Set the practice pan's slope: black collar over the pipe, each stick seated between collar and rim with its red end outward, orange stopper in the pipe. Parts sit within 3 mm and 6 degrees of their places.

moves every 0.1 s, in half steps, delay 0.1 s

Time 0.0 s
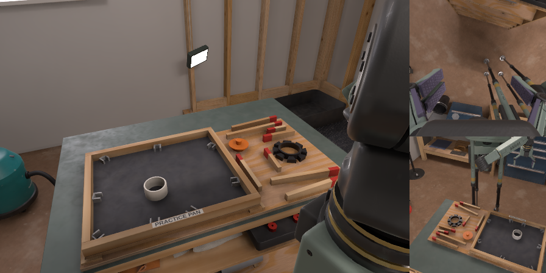C533 R525573275500600500585500553120e570555341

hold
B504501500
B513505500
B526510501
B538515501
B548519501
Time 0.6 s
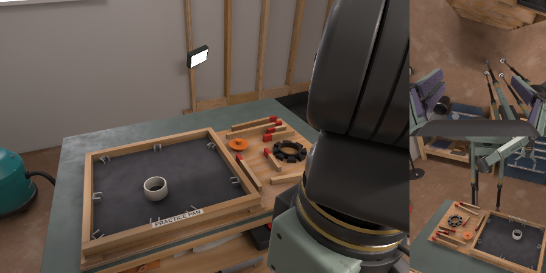C533 R517572281500600500585500553120e561555347

B554521501
B557522502
B557522502
B555521502
B547518501
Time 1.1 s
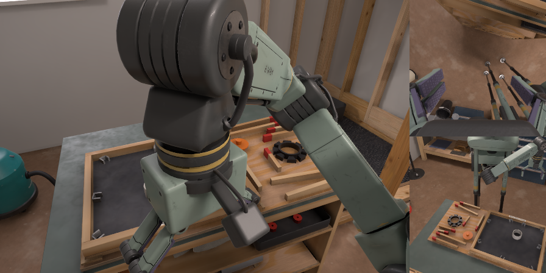C533 R490573300500600500584500554120e534555365

B538515501
B527511501
B515506501
hold
hold
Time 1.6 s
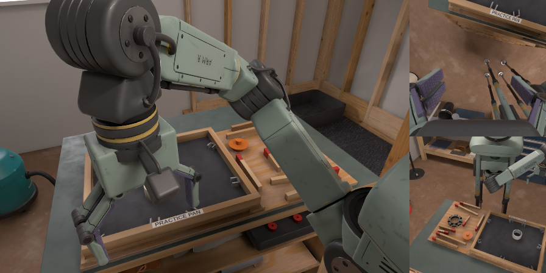C533 R479573307500600500584500554120e523555373

hold
hold
hold
hold
R505502507500502500495
R511506515500506500500
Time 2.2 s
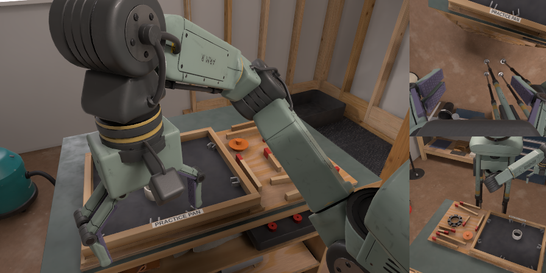C533 R480573307500600500584500554120e524555373

R522512530500512500500
R532518543500516500500
R544524562500522500500
R556528577501526498500
R563532586501532498500
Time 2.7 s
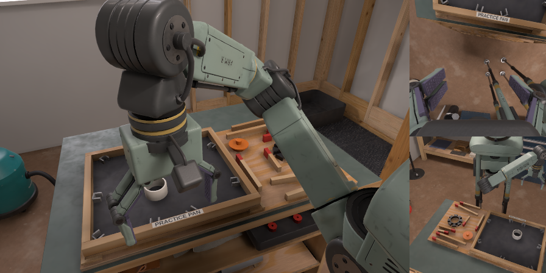C533 R488577319499600500591501541115e537561385

R567536591500534500500e609538554
R571538595500536500500e627536546
R570536594500534497500e631532531
R570536594500534497500e650518510
R571538598501536498500e671502486
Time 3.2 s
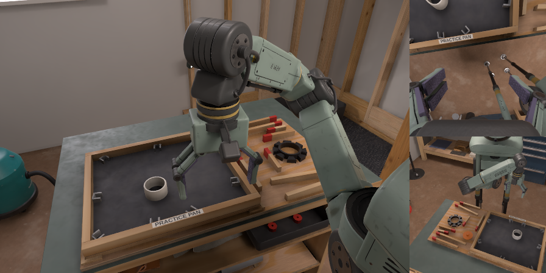C533 R506587343499600499599501510115e572570395

R571536595501536498500e667494464
R570536594501534498500e651496450
R568536595501534498500e630508450
R570536597500536500500e612512446
R571538595500536500500e598514444
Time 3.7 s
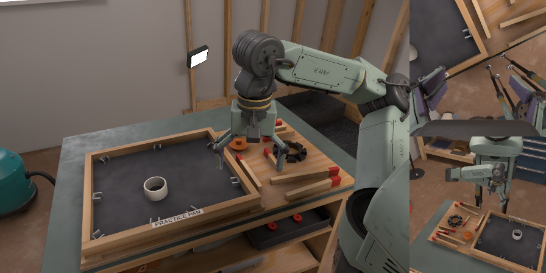C533 R525597369500600500597500478115e610571383

R570538597501536498500e585506441
R568536595503536500500e568504445
R570536597503536500500e556514456
R571538598503536500500e543526471
R567536597501534498500e531526482
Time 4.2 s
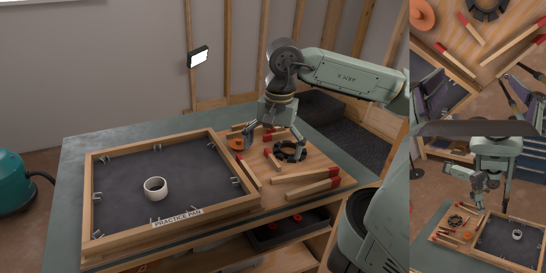C533 R545607395500600499585500447115e628575370

R564536592501532498500e525508477
R560536586501532498500e518488473
R552534574503528500500e513494482
R542530562503522500500
R529526546503516500500
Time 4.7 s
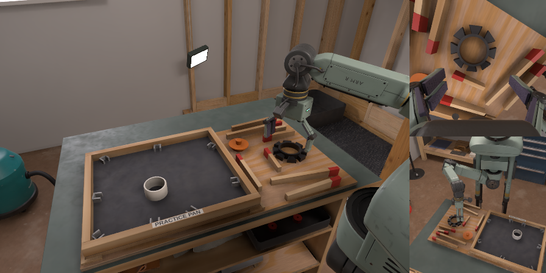C533 R561617417500600499566500425115e633577366

R518520531501510498500
R508512515501504498500
R503508505
R500504500
hold
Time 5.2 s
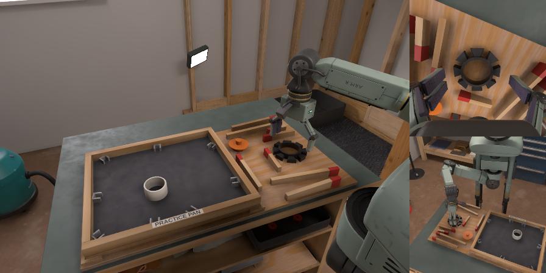C533 R565621422500600500561500421115e633579366

hold
R497508500500502500500
R496518502500504500500
R497526503
R499528502
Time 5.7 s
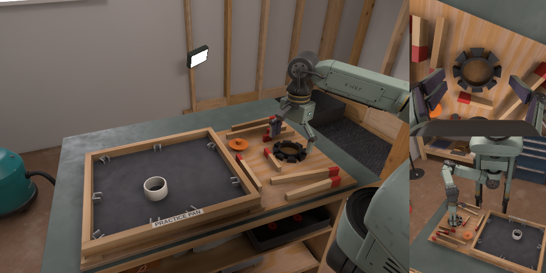C533 R564623423500600500560500420115e633579366

R500526500
R501522498
R500516500
R500512500
hold
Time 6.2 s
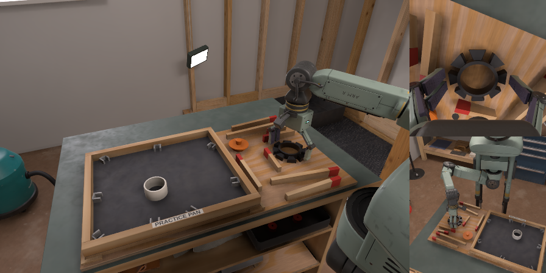C533 R564630423500600500560500420115e634582367

hold
R500500500500500500460
R500500500500500500460
R500500500500500500460
R500500500500500500460
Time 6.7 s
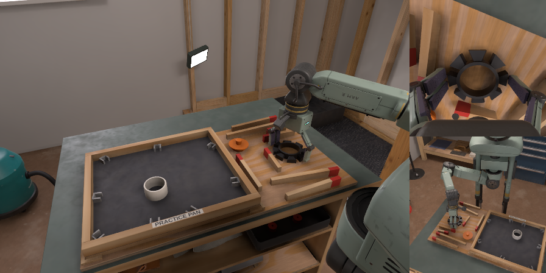C533 R564630423500600500560500420106e634583367

R500500500500500500460
R500500500500500500490
R500500500500500500490
R500500500500500500490
hold
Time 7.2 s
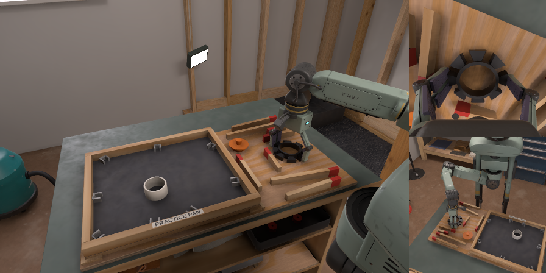C533 R564630423500600500560500420103e634583367

hold
R500486500
R500470500
R500452500
R496442499
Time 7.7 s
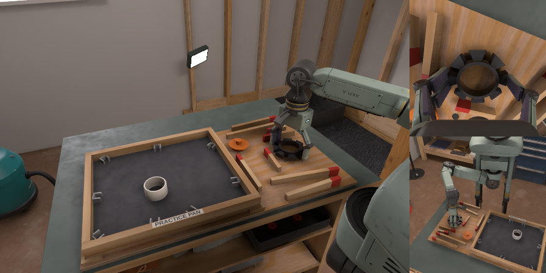C533 R564626423500600500560500420102e633580367

R485438495
R472446489
R456464481500502500500
R437482472
R418494464500504500500
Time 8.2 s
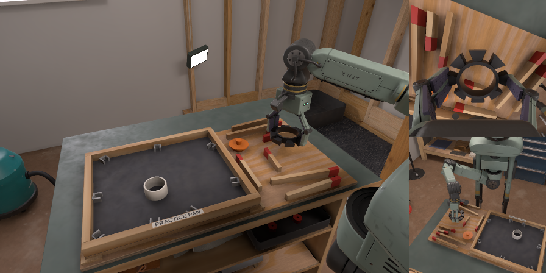C533 R559613420500600500559500420102e629574368

R402500458500504500500e451472529
R393500456500504500500e443468533
R390500453499506502500e436490547
R387500450500506503500e429506555
R386500452500504503500
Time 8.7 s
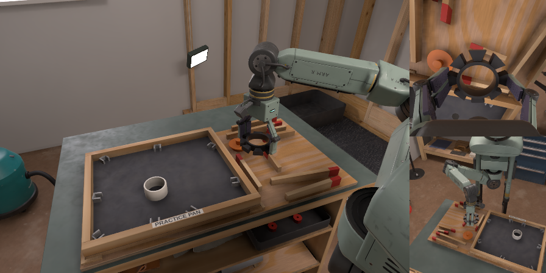C533 R529613408501600500555500417102e611568381

R387500453500504500500e412504551
R386500452500504500500e402508550
R386502452500504503500e401500539
R387500450500506503500e395510536
R387502450e389510528
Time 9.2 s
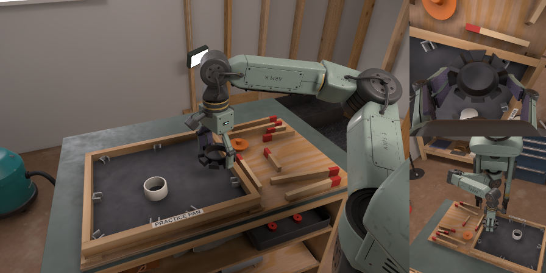C533 R499613395500600500552500415102e584569392

R389508455500504500500e390500514
R396508455500504500500
R406508459500504503500
R421510466500504503500
R439508476
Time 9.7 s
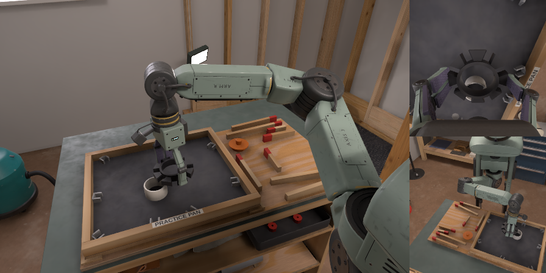C533 R471615383501600500548499412102e557568394

R461506485502502501500
R477504490
R490502497
hold
hold
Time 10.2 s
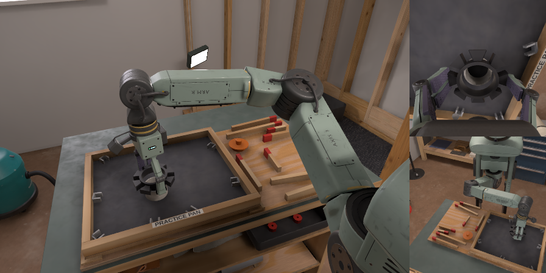C533 R463616380500600500547500412102e551568393

hold
R500504500
R500510500
R501514498
R501516498
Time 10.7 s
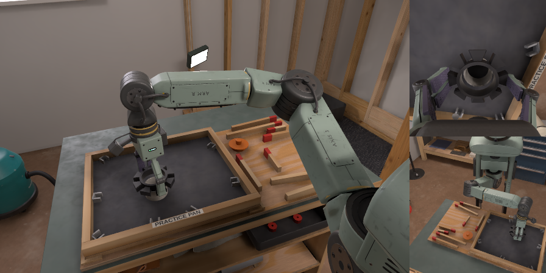C533 R463618380500600500547500412102e552569393

R500518500
R500520500
R500522500
R500522500
R500520500
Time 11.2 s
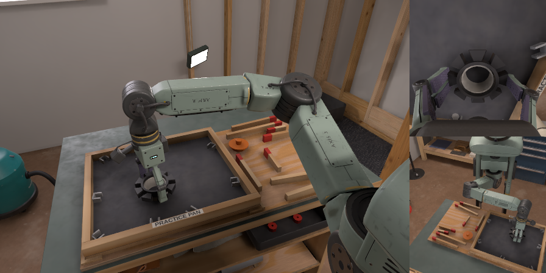C533 R463624380500600500547500412102e552571394

R500518500
R500516500
R500510500
R500504500
hold
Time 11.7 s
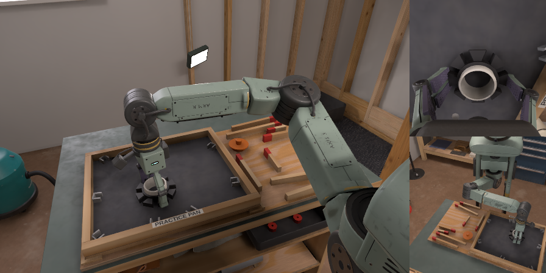C533 R463627380500600500547500412102e552573395

hold
R500500500500500500511
hold
hold
hold
hold
